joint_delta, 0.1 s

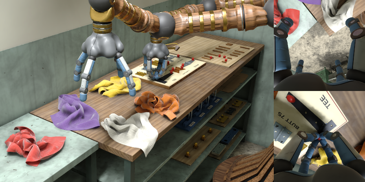R joints 3 74 -87 83 73 -91 -6, 633 174 41, 0 0 -100, 9 100 0, 7, tips 0 -13 178, 13 0 178, 0 13 178, -14 0 178. L joints 19 78 61 80 -71 -116 -2, 520 800 259, 0 0 -100, 0 -100 0, 195, tips 0 110 179, 110 0 179, 0 -110 179, -110 0 179. Torso joints 276. Base. Camera -95 1694 746, 43 -79 -43, -87 -49 2

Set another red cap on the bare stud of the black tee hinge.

R499499499498498501499493t500502499i496500498m500496498r504500498 B500500500
